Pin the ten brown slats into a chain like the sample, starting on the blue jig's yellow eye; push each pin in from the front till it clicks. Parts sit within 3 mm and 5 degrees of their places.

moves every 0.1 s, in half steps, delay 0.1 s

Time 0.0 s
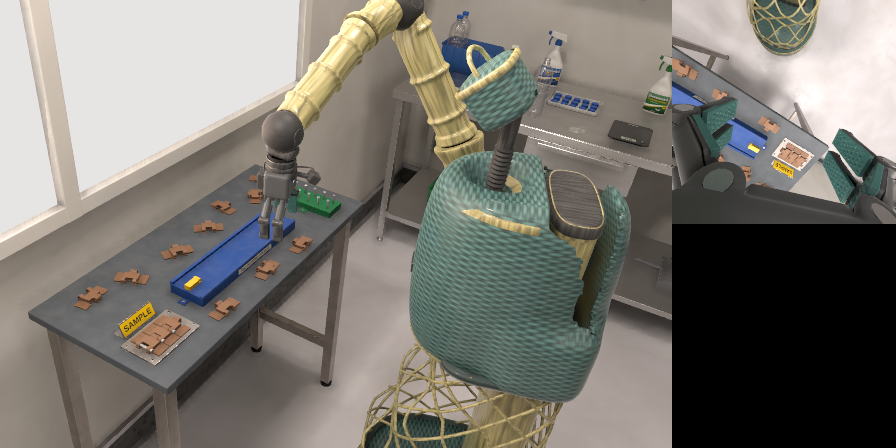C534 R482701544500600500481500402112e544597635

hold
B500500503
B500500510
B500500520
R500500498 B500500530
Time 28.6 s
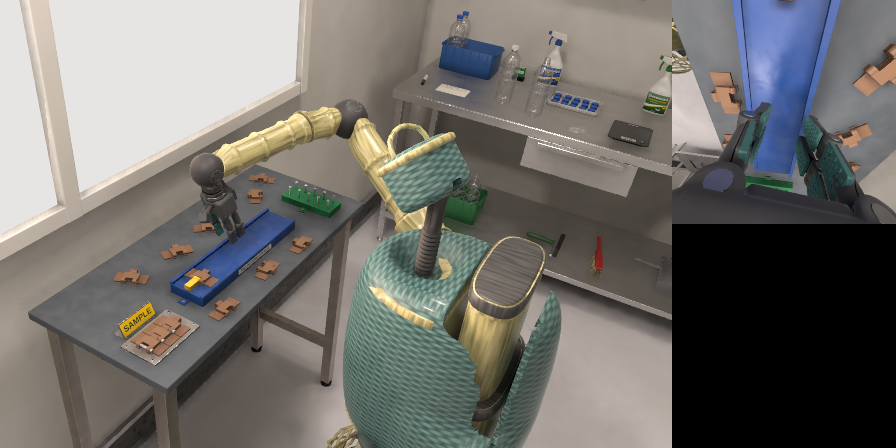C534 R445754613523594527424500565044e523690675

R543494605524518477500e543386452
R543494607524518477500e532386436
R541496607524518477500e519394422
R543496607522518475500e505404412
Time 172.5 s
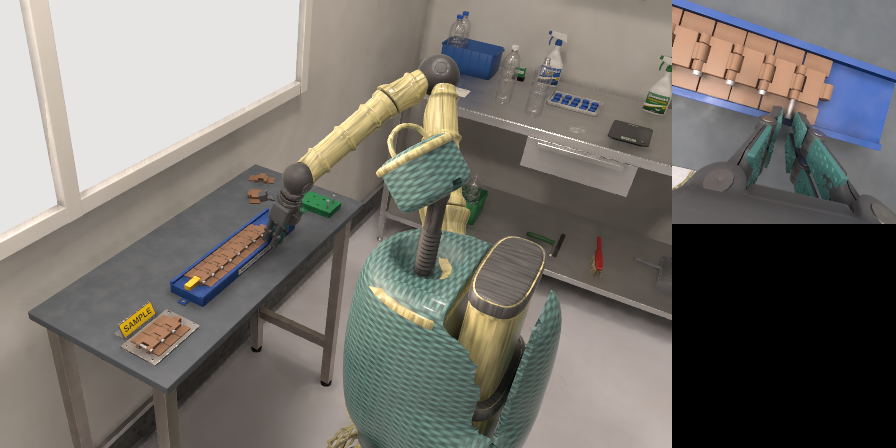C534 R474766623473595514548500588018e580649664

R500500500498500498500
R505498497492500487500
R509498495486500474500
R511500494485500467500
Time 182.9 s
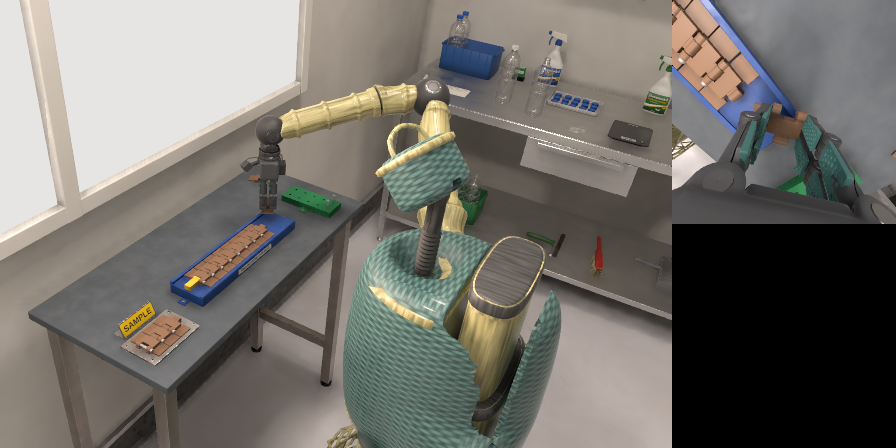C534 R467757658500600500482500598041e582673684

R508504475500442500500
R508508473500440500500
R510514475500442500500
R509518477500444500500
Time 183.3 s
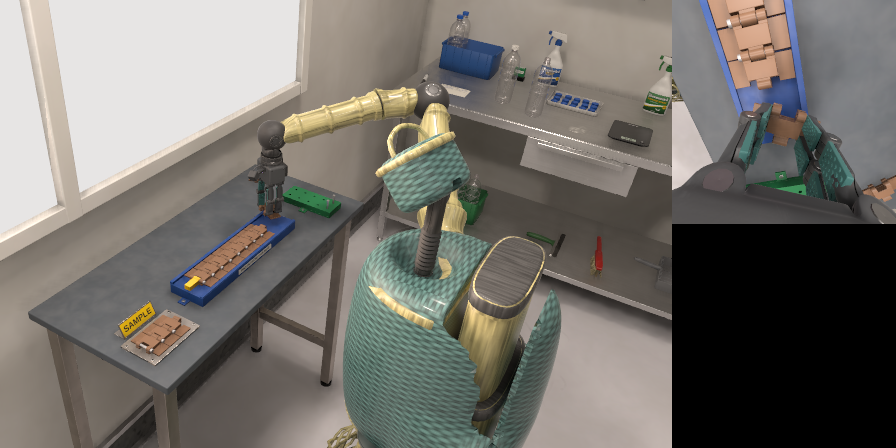C534 R469758653500600500440500580041e582677686

R507518477500448500500
R507514481500460500500
R504508488500476500500
R501502496500490500500
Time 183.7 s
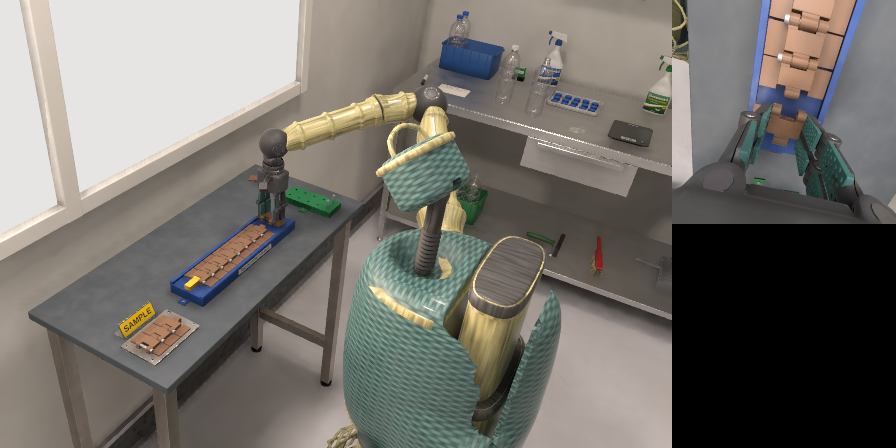C534 R470761648500600500416500554041e582680688

R500500498
hold
R500498498500500500500
R500500500
R500504500
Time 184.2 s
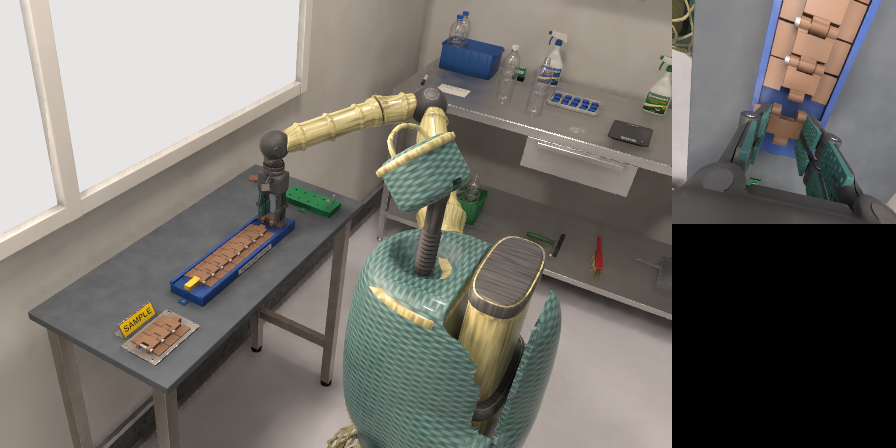C534 R471762648500600500412500548041e581681689

R500508500
R496508501
R494508501
R494510499
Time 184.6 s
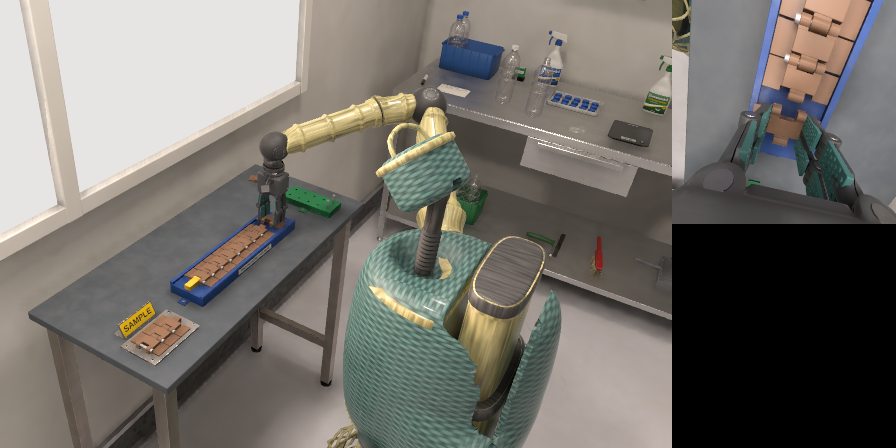C534 R470763648500600500412500548041e581681689

R496510497
R497504493
R497500490
R496500487
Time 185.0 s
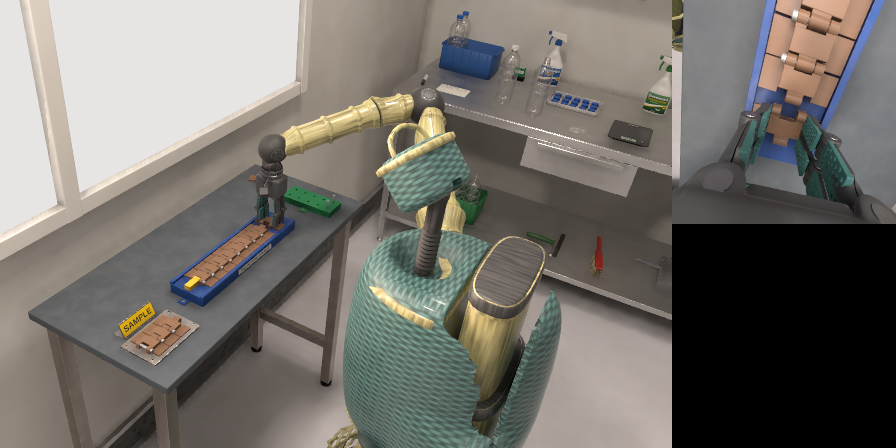C534 R470765647500600500412500548041e579681689

R494500487
hold
hold
hold
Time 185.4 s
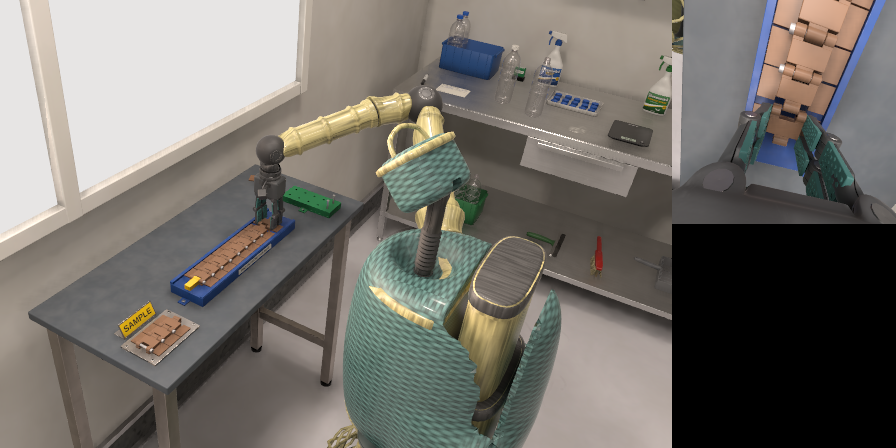C534 R469765645500600500412500548041e578680688

R497502492
R494502487
R494502489
R497502493500500500512
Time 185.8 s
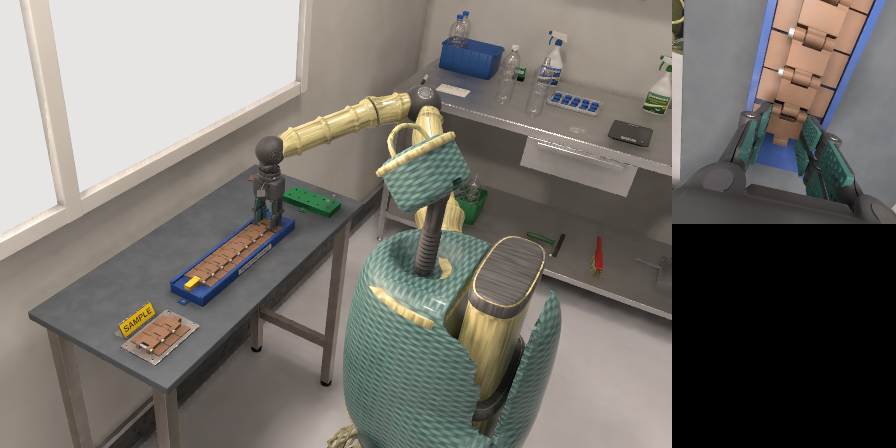C534 R468765644500600500412500548041e577680688

hold
hold
hold
R500494498
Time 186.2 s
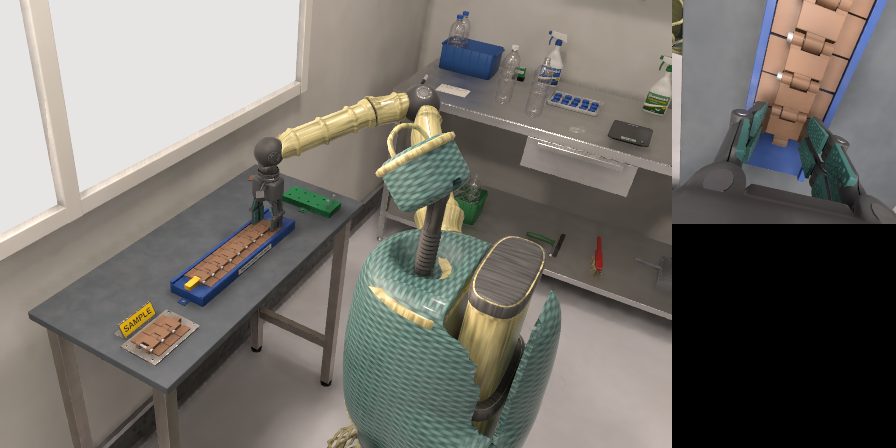C534 R468765643501600500412500548054e576680688

R500480500
R502464500
R511454508507506497500
R520456517515514492490
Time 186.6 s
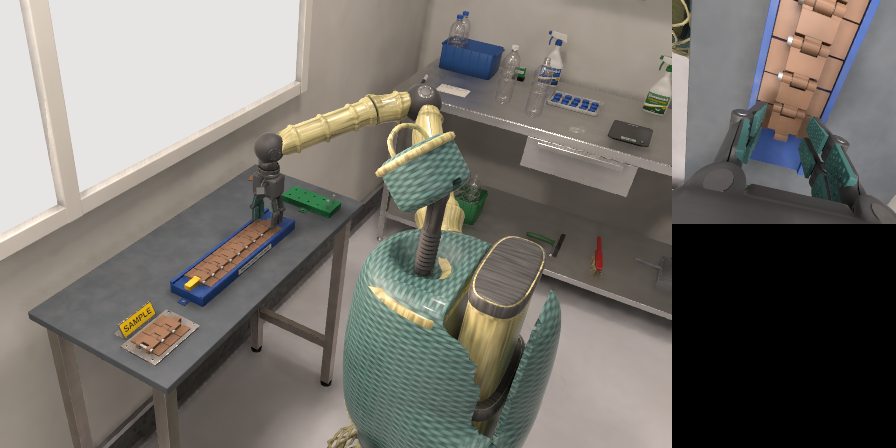C534 R468761644500600500412500548054e577679687

R532470527523524483500
R545486537530532476500
R550494546532536472500
R554496546533536468500
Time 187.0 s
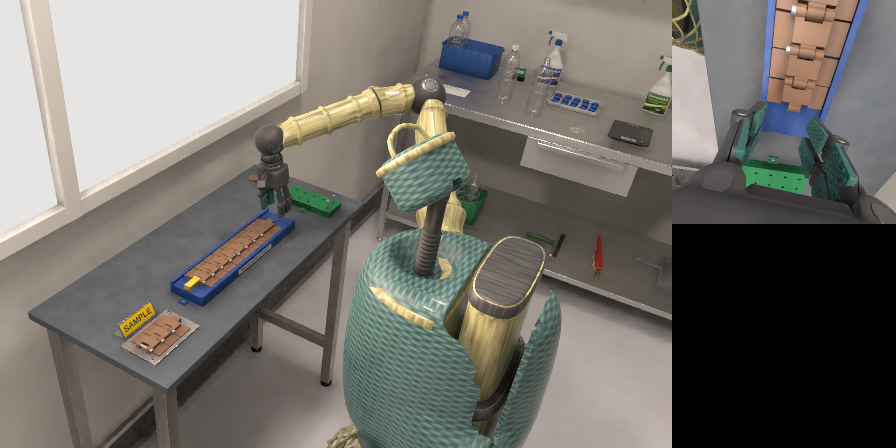C534 R475755649513598515422501562054e578670682

R554498546533538466500
R554498546531538464500
R554496544526538461500
R555498542524538461500e446448444
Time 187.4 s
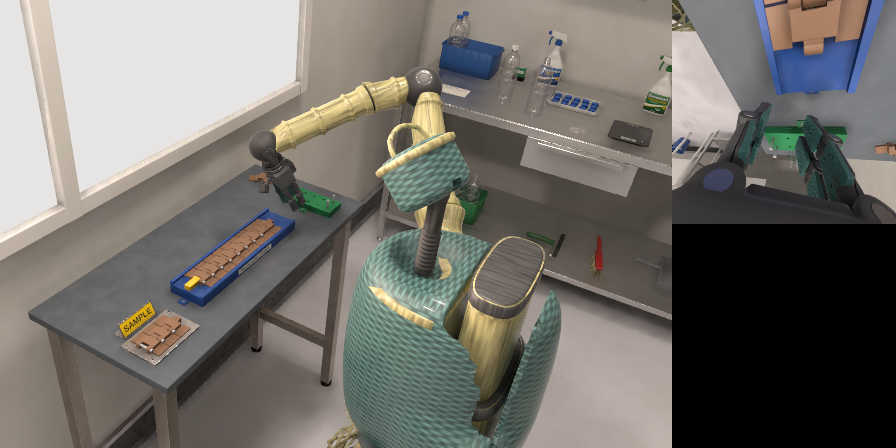C534 R487754660541586529442501582044e571662675

R554498544520538458500e428422411
R553494542518538456500e412424396
R553494540516536456500e400442397
R553496542512536457500e393462402
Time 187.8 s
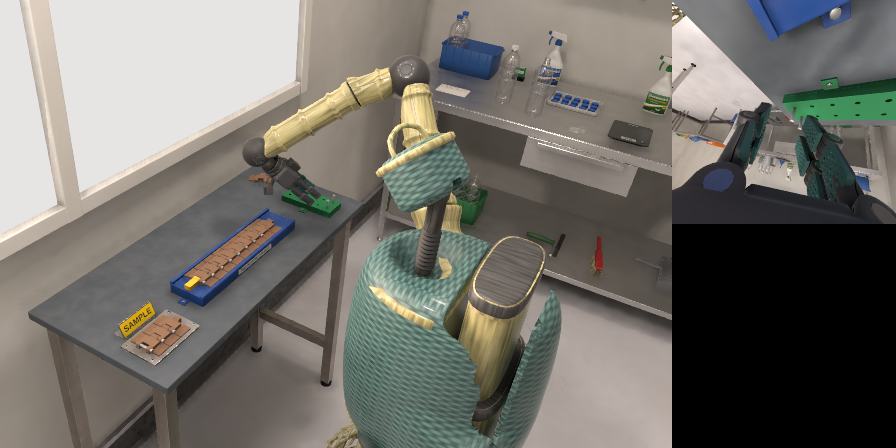C534 R498753668569568525465501594044e557648659

R547496539507532463500e395482416
R538496532505528466500e403498431
R525496520503518476500e430506455
R516498512502510486500e455506473
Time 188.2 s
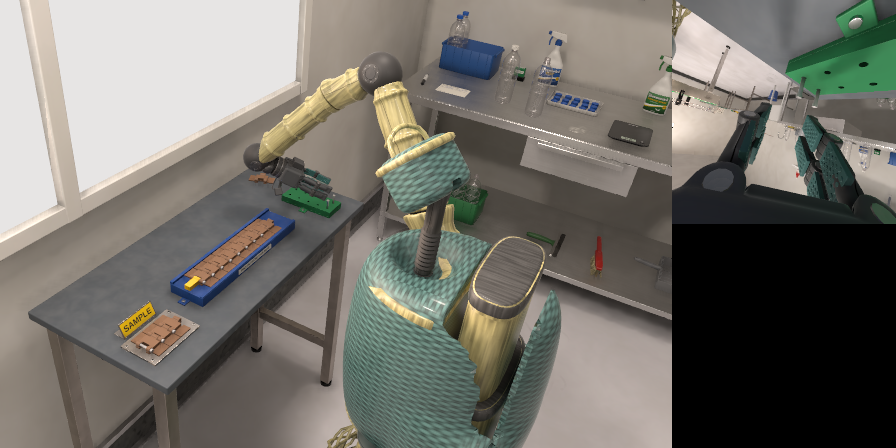C534 R509752677590542508490501600044e536644641

R509498507501504494500e478504487
Re491502495
hold
hold
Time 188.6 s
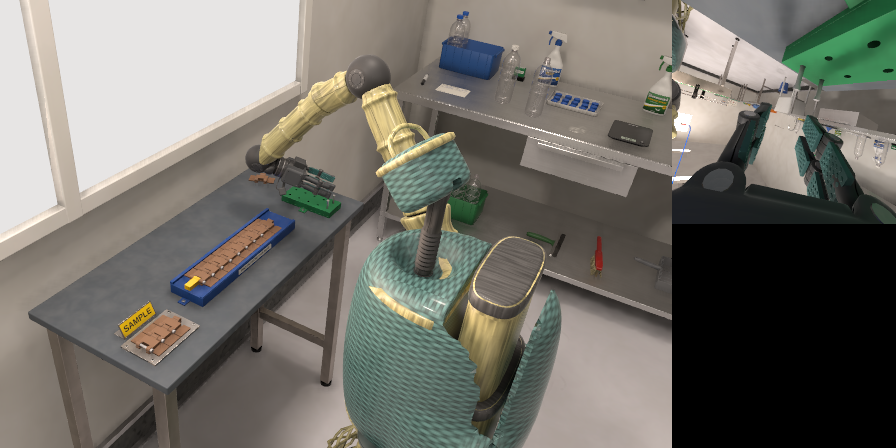C534 R512752679594534501498501600044e530645638

R500518498502500500478
R500536498
R500538500
R500528500
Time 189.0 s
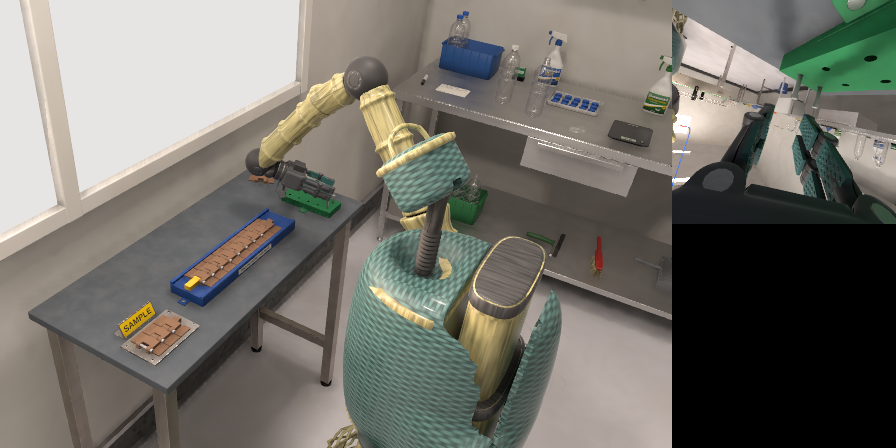C534 R512756679594534502498500600025e528646639

R500518498500500500500
R498510500500500500478
R498504500
hold
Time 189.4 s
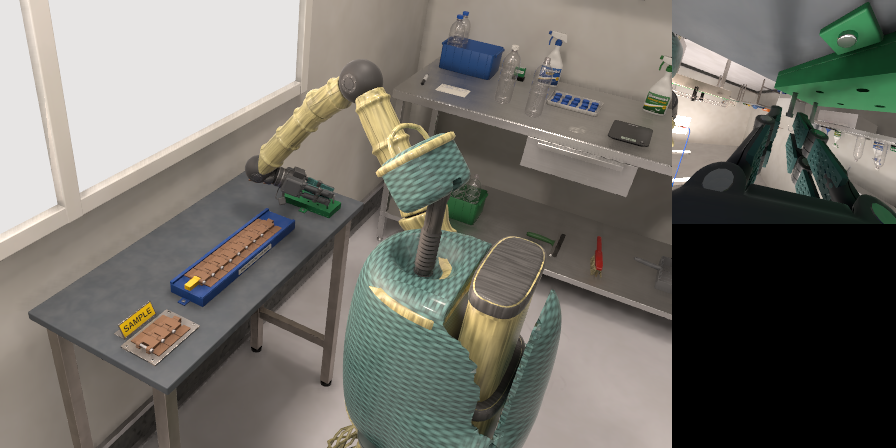C534 R512760679594533502498500600010e526649640

hold
R500496500
R500476500
R500454498
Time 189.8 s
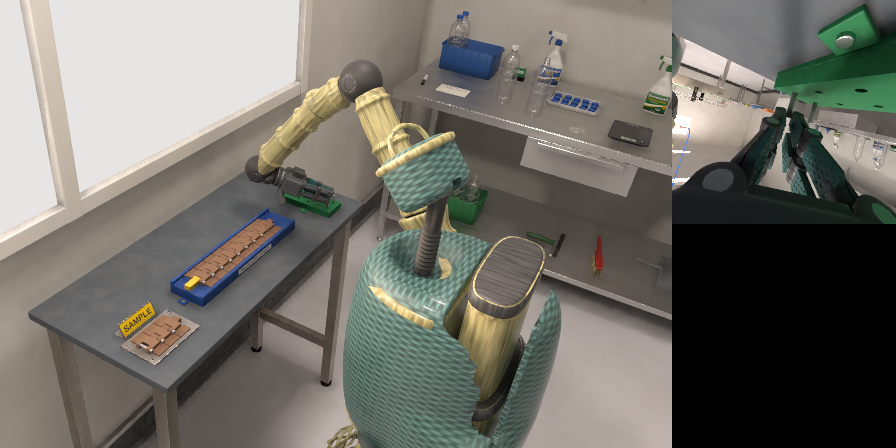C534 R512760679594533502498500600008e526649640

R499442492501502506500
R494442483500504512500
R487466466500508526500
R479492448500514540500
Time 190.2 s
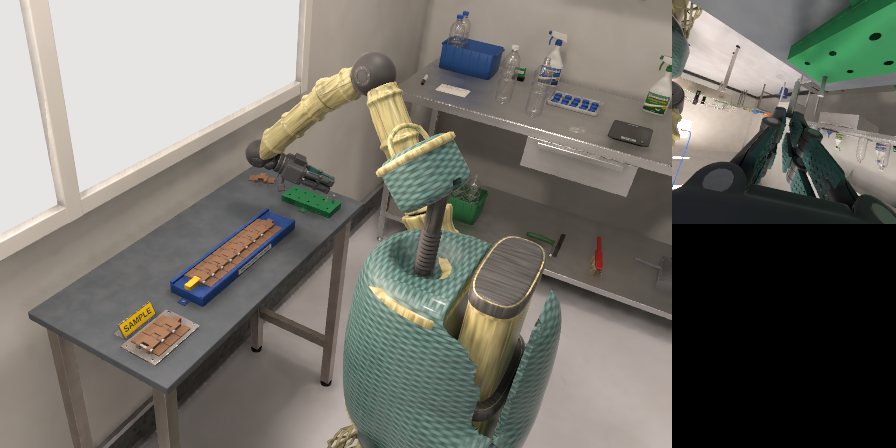C534 R511748677591541500500500600008e533642637

R475506438501518549500
R471512433504520555500
R471516433506520555500e604472509
R469516433506520555500e629494547
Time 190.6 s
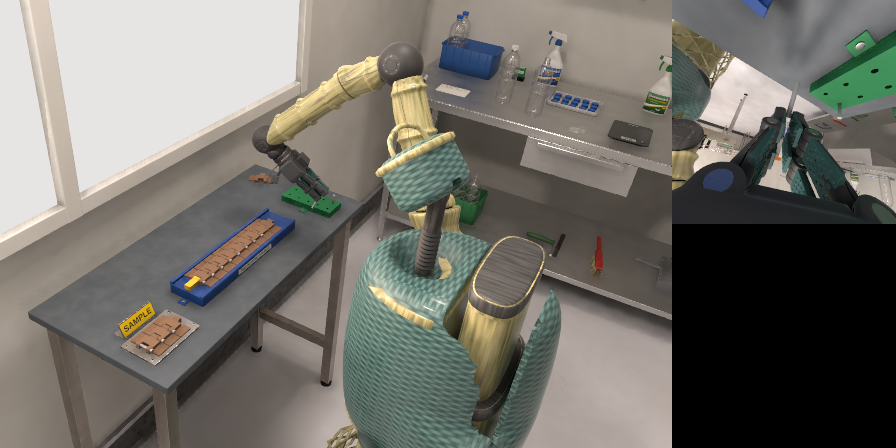C534 R505750663570571492513499599008e550634634

R469516433508520556500e647514576
R471514433510520556500e646530584
R471512433512520556500e632540578
R467514433514520555500e616546567
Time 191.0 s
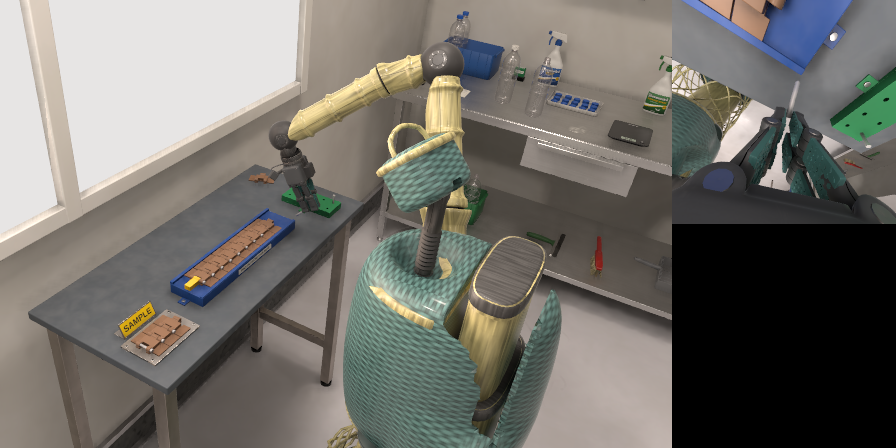C534 R498753649534594491527499596008e578635647

R469516437517520553500e590542549
R470518441517518549500e564532533
R472522445516516543500e537524526
R472530454515514538500e513518520
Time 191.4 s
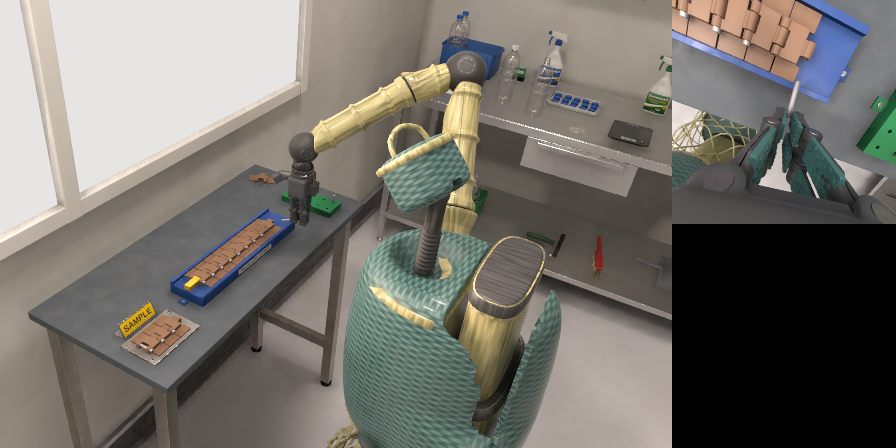C534 R492756637501600501539499592008e597643657

R475536466514510532500e494512515
R479538475511508524500e480508513
R484530482506506517500e478508513
R490518488505504511500e486508512
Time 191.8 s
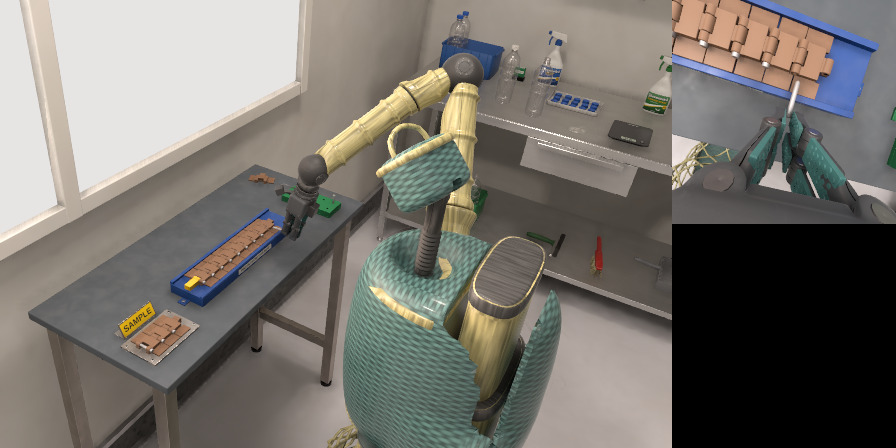C534 R486764628477596513547500588008e595645660

R497508493
hold
hold
hold
R496502501e500510512
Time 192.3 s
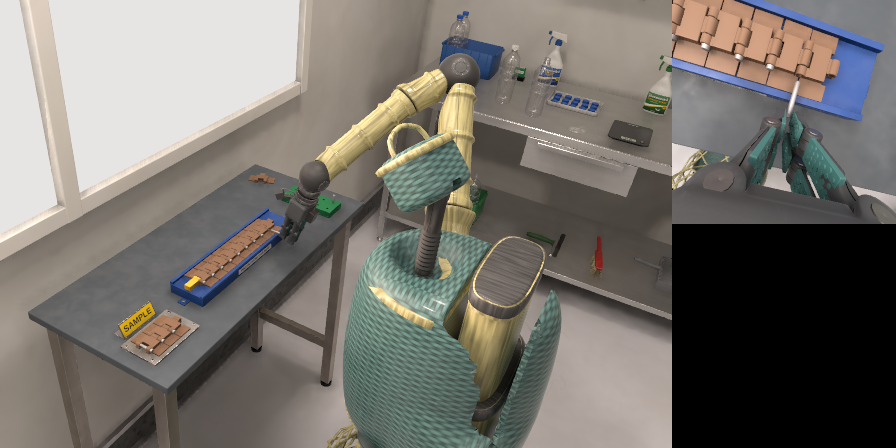C534 R486766627474595514548500588008e593646661

R493502503e499520522
R491502505e499522524
R492500503e499522524
R492498503e499522522
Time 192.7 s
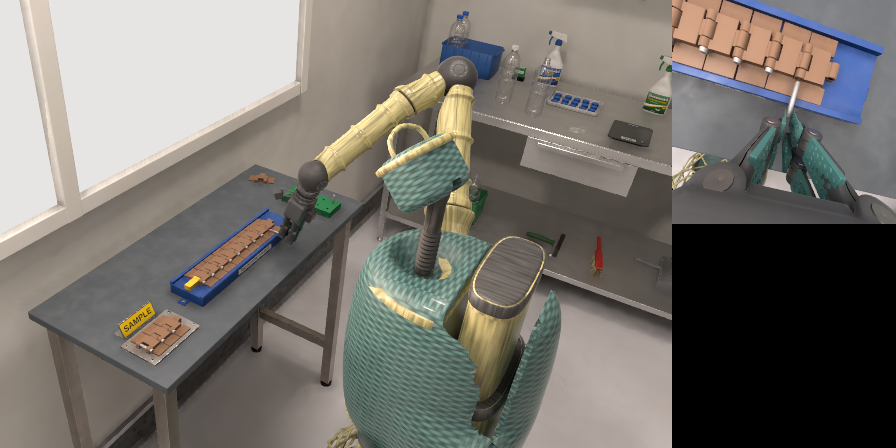C534 R484766628474595514548500588008e593650665

R491500505e495520521
hold
hold
hold
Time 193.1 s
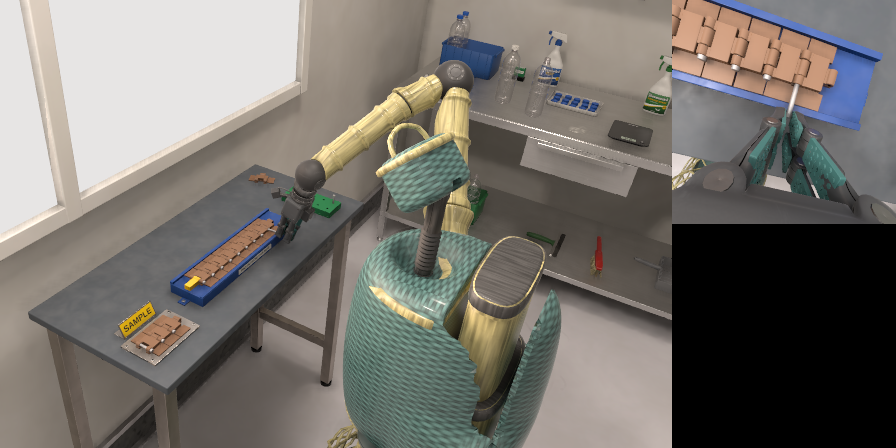C534 R483766629474595514548500588008e592654669

hold
hold
R491500505
R485500508
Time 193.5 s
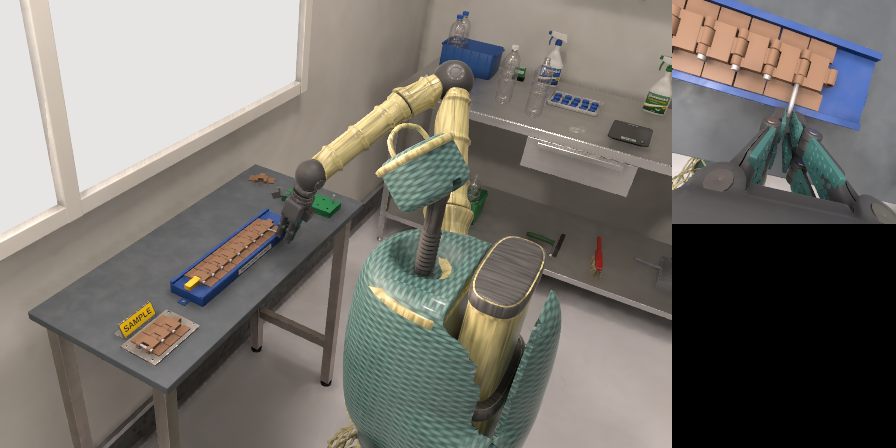C534 R483766629474595514548500588008e592654669

R480500509
R483498508
R487498504
R492500503500500502510
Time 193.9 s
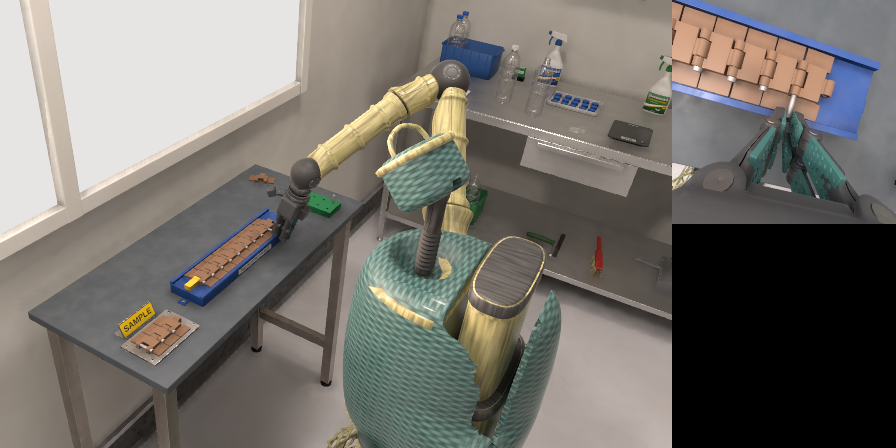C534 R479766631474596514548500588008e589654669

hold
hold
hold
R500498500498500498500
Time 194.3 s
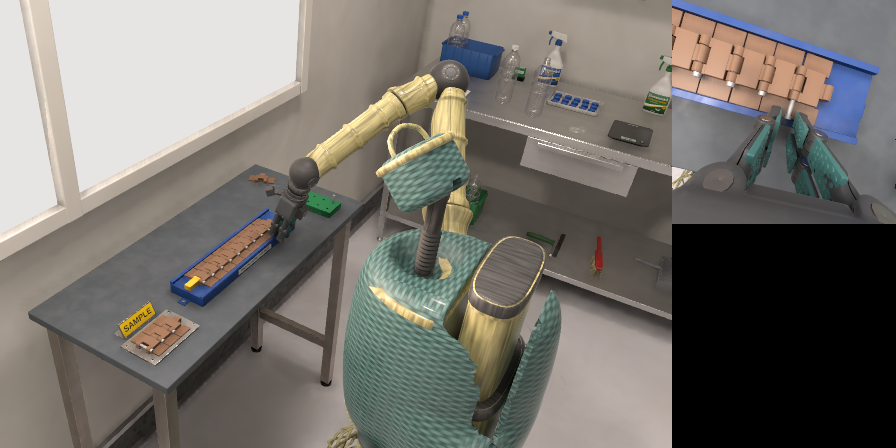C534 R478766631474595514548500588018e589654669

R504498499494500485500
R509498495488500474500
R509498491482500469500
R511498494482500469500
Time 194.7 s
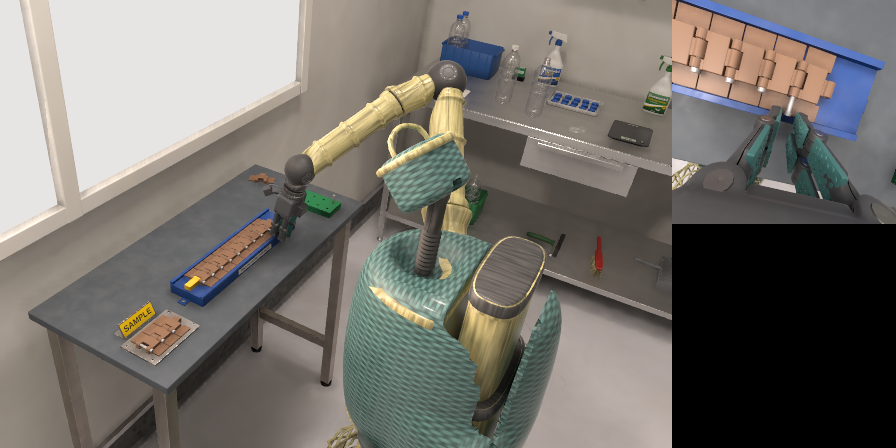C534 R479766631483598509548500588018e587655670

R509498495487498476500
R505498495492498483500
R503498496495500491500
hold
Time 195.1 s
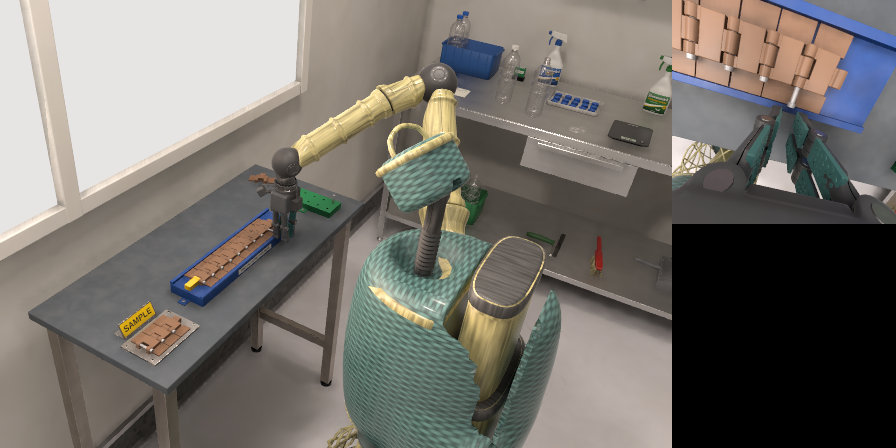C534 R481766630500600500547500588018e581657672

hold
R500500500500500500482
hold
hold
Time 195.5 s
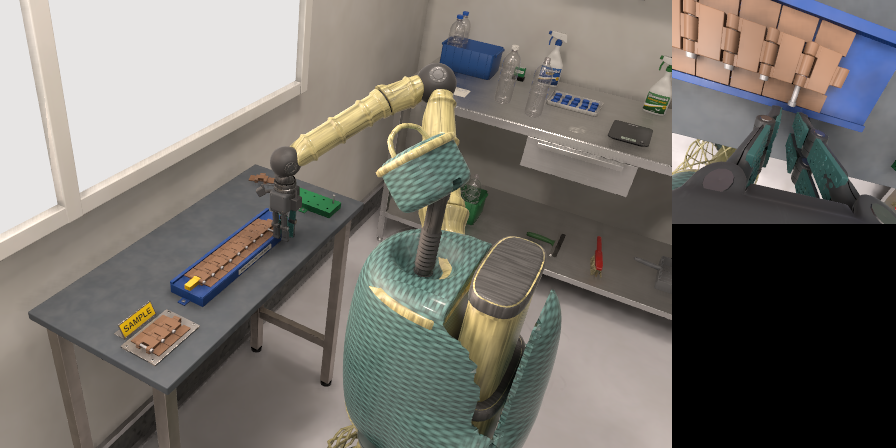C534 R481765630503600498548500588015e581658673

hold
R498500500
R489500505
R480500509
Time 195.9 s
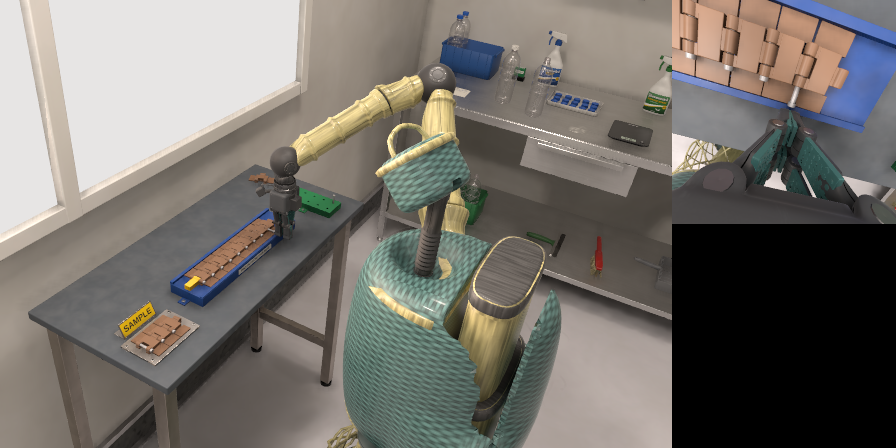C534 R481766630503600498548500588000e581658673

R476502511
R476502513
R478500513
R478500511
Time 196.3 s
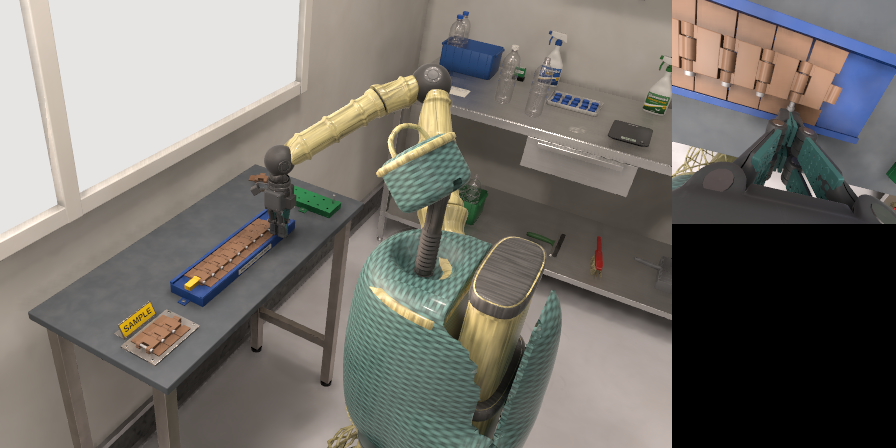C534 R477766632503600498548500588000e578658673

R483502508
R485502508
hold
hold
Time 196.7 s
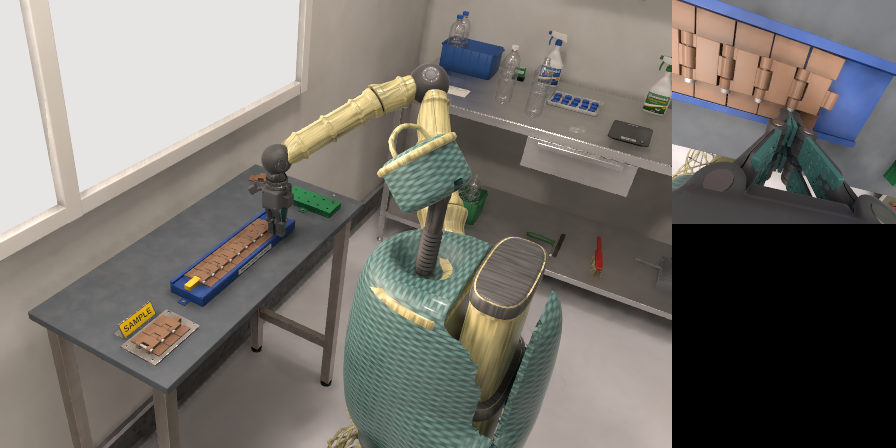C534 R476766633504600498548500588000e576659673

R495502503
R504500499
R513496494
R518490490500498500500
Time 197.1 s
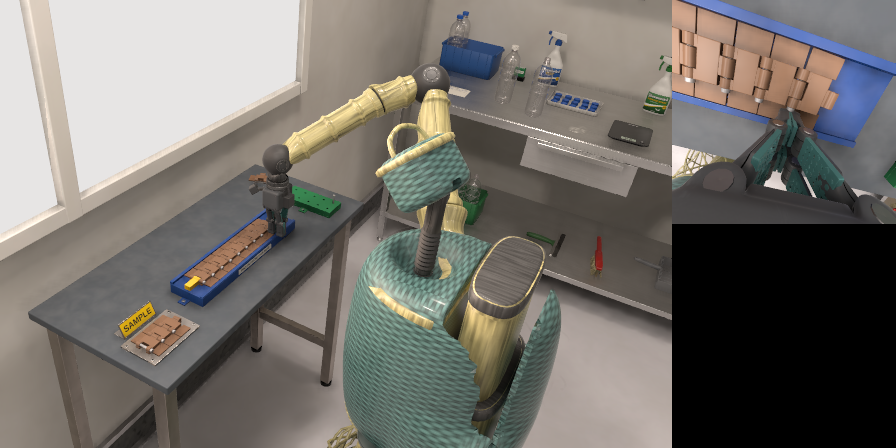C534 R476766633503600498548500588000e577658673

R509474505500492500500
R498464526500484500500
R488464553500470500500
R481472572502458500540
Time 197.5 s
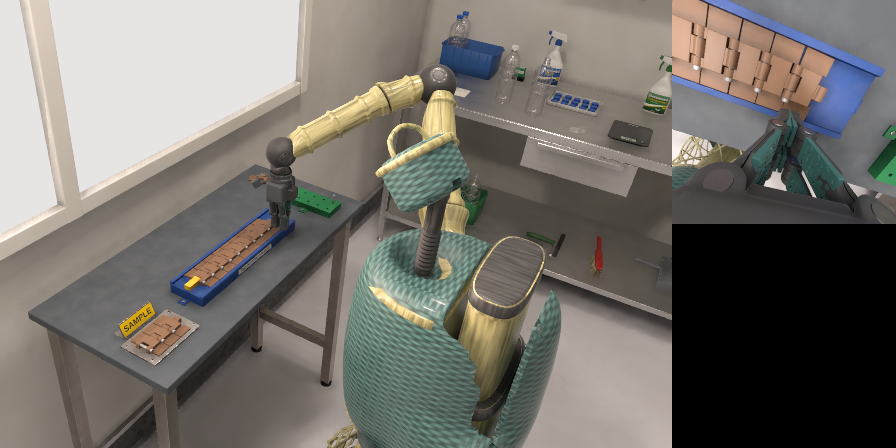C534 R478761635503600498542500591000e582659674

R475486587502448500540
R472496597500440500540
R473500601500440502535
R473500601502440502500
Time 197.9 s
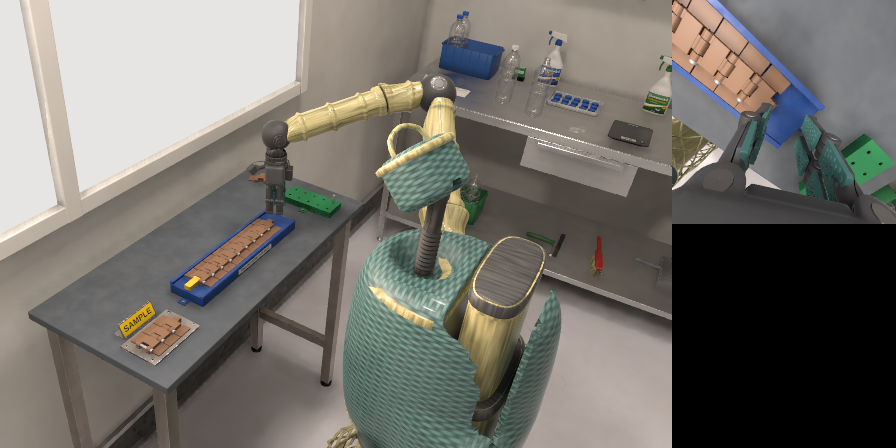C534 R472757656503600499499501600045e585668681

R473498601502438502500
R471500603502438502500
R473500605502438502500
R473500603502438502500
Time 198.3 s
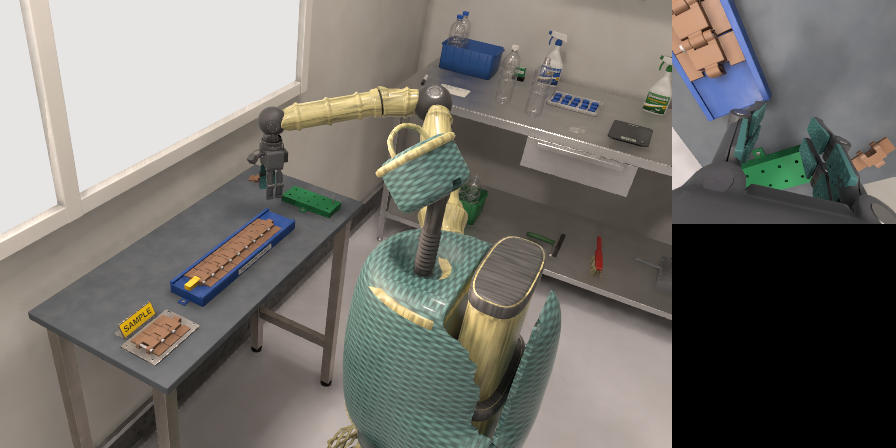C534 R467757679501600500454501589056e585678687

R471500601502438502500
R471500601502438500500
R473500601502440502500
R474500597502442502500
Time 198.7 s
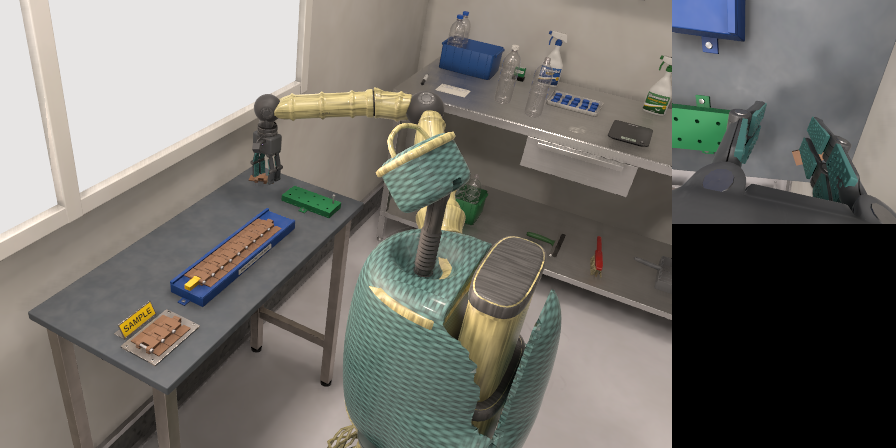C534 R461757702501600500418501558056e580686691

R475506589502446502500
R477514575502452502500
R483526560502462500500
R485530546502472500500
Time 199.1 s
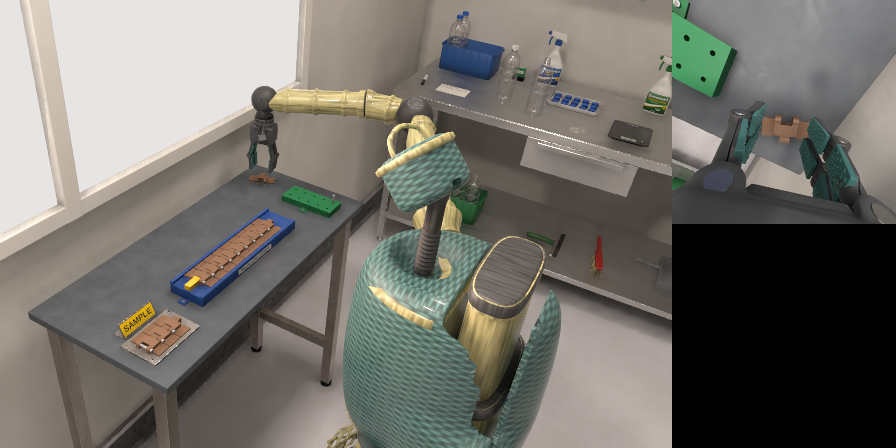C534 R456760721500600499403500522056e574692693

R488524529502482500500
R494516515502488500500
R497506504
hold
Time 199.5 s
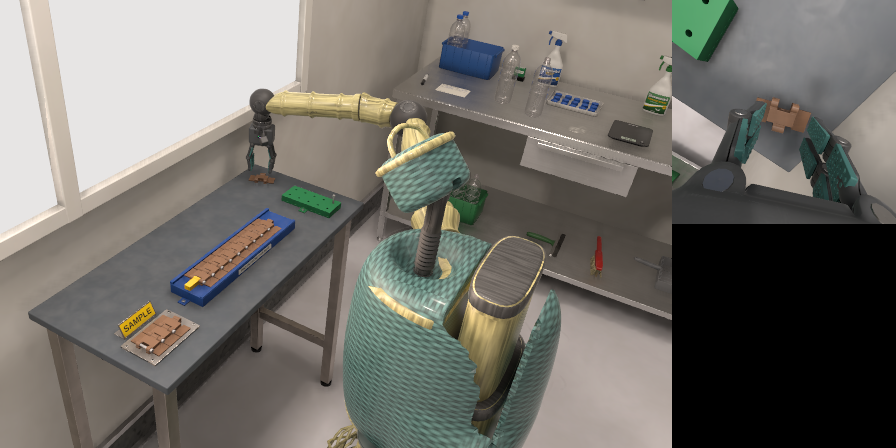C534 R455765727501600499400501510056e570696694

R498500498
hold
R500500498
R502508498
R502518498
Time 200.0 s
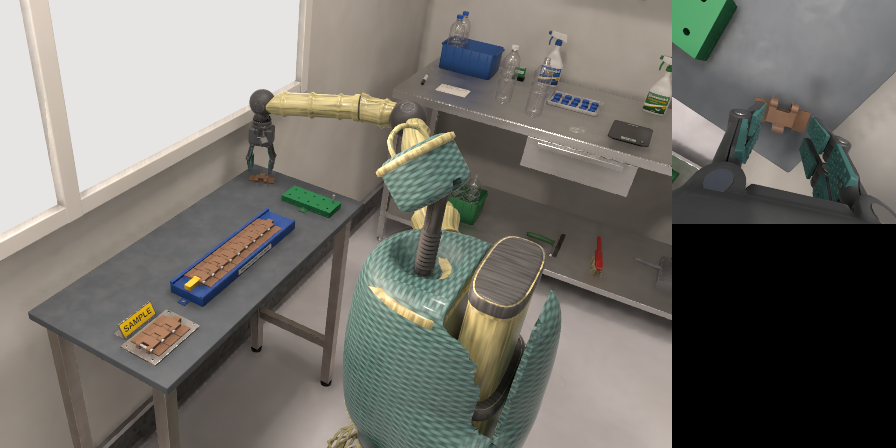C534 R455765727500600500400500510056e570696694

R504528499
R504534499
R504528499
R502516498502500500476
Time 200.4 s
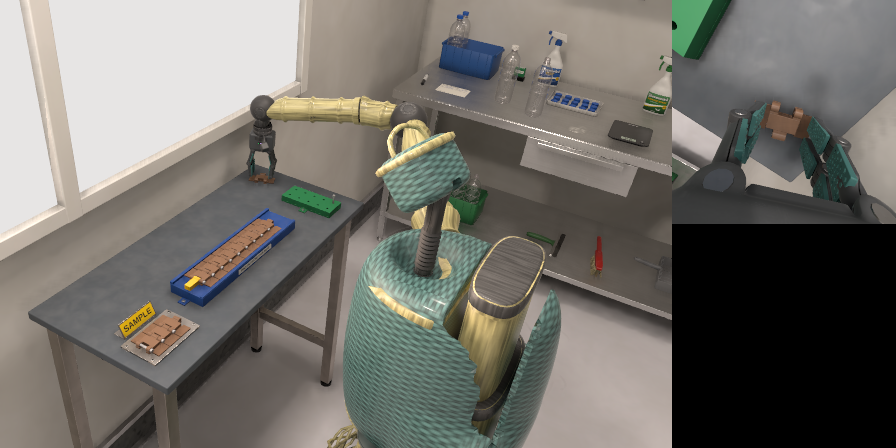C534 R455770727501600500400501510056e570698695

hold
R500500498
hold
R500496498
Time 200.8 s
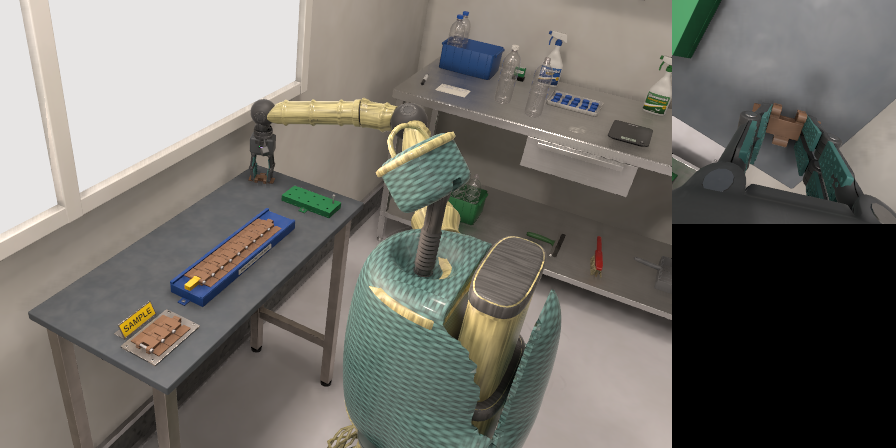C534 R456773727500600501400500510041e571698696

R500480498
R501462496
R501442492
R505434482500502500500
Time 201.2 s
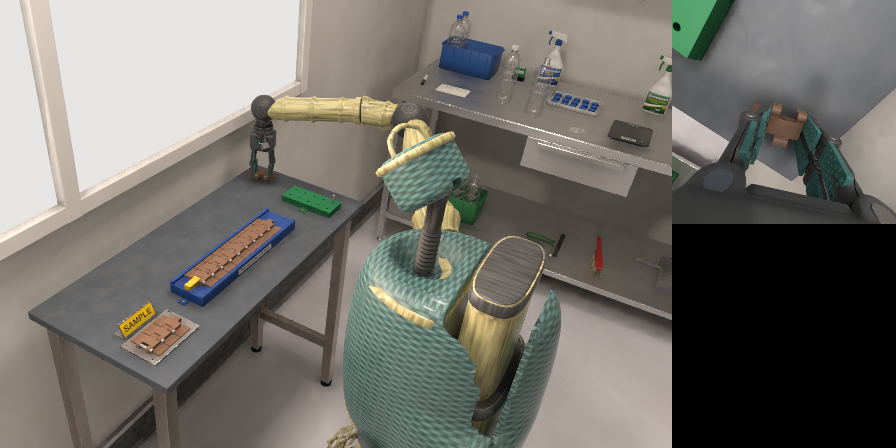C534 R456768727500600500400500510041e571697695

R512442459500508500500
R518460434500512500500
R525480409498514500500
R530492391498516500500
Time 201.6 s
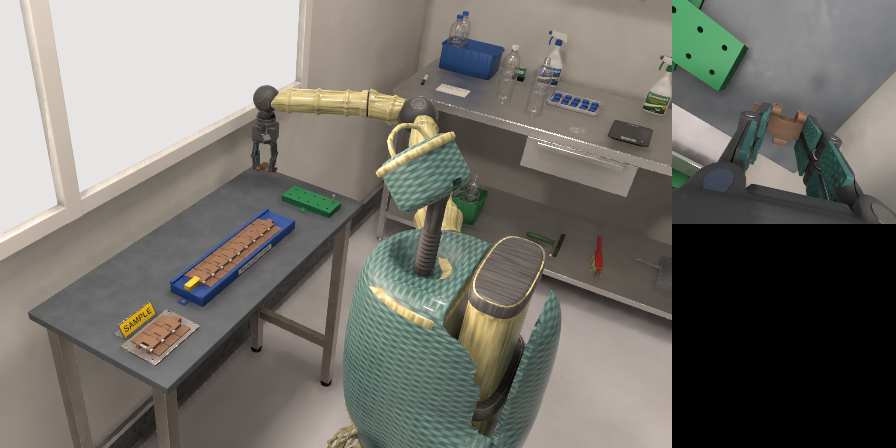C534 R458757719500600501401500515041e576692694

R533498382498518498500
R534500378498520498500
R532500379498520500500
R532500379498520500500
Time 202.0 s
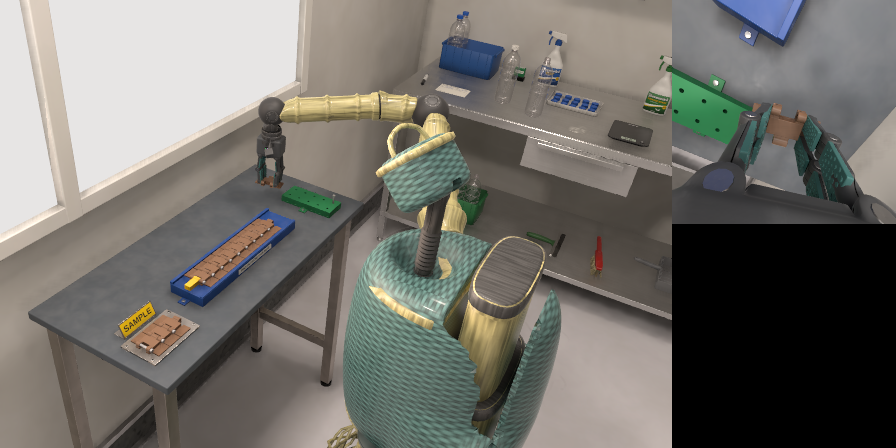C534 R466757690500600501405500530041e585688693

R533502382498520500500
R531504385498518500500
R526512405498514500500
R521522424496512497500
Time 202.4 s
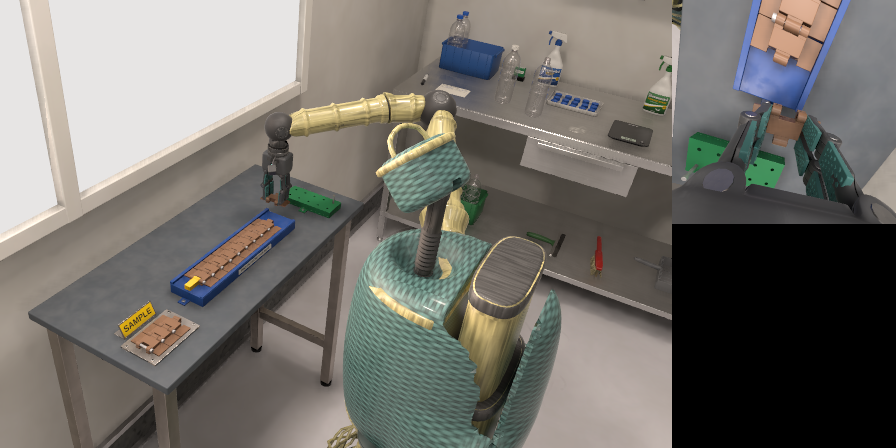C534 R473757665499600501410499543041e589684690

R513524449496508497500
R506520471498504500500
R502510486
R501502496500502500500
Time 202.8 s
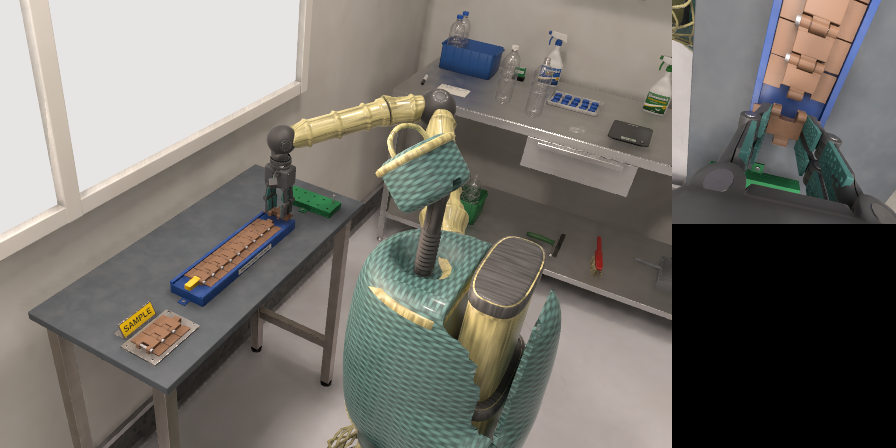C534 R475762656500600500412500548041e589683690

hold
hold
R500506500
R498512502
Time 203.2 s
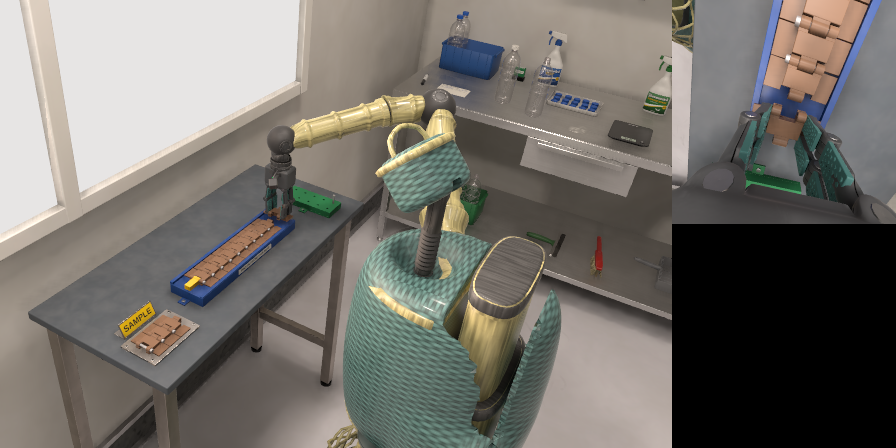C534 R475762656500600500412500548041e589683690

R493512503
R492508503
R494508499
R496508497
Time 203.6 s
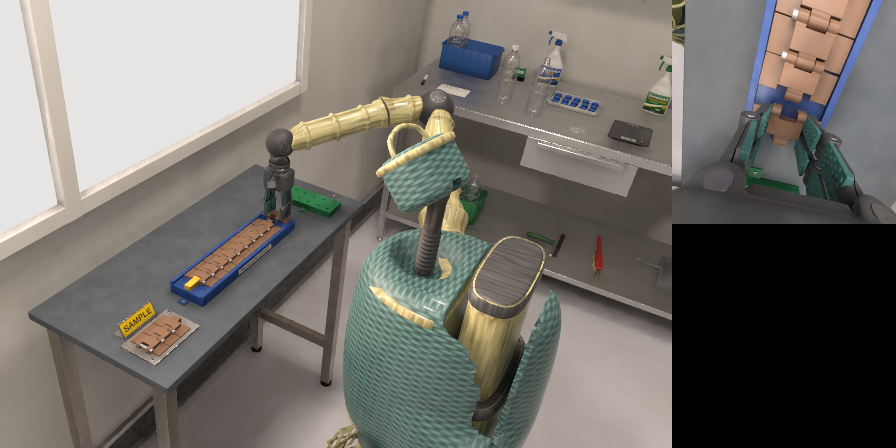C534 R474764656501600500412500548041e587683690

R497506493
R497502490
R496500487
R496500487
